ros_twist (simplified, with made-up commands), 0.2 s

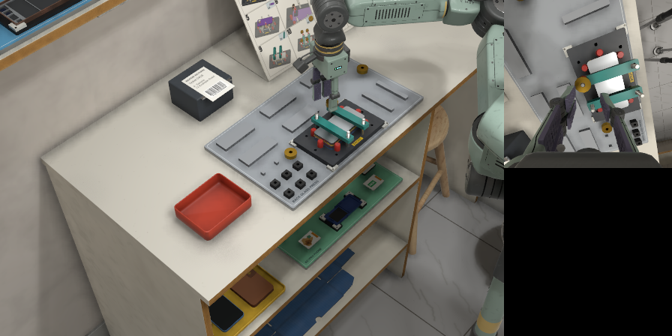R 667 -14 947, 0 0 -100, -94 35 0, 42. Base. Camera -127 984 2080, 50 -46 -73, -72 -69 -5

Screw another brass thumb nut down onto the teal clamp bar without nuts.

twist: {linear: {x: -0.009, y: 0.201, z: 0.002}, angular: {x: 0.00, y: 0.00, z: 1.00}}
gripper: {position: 0.042}
cmd_vel: {linear: {x: 0.000, y: 0.000}, angular: {z: 0.00}}
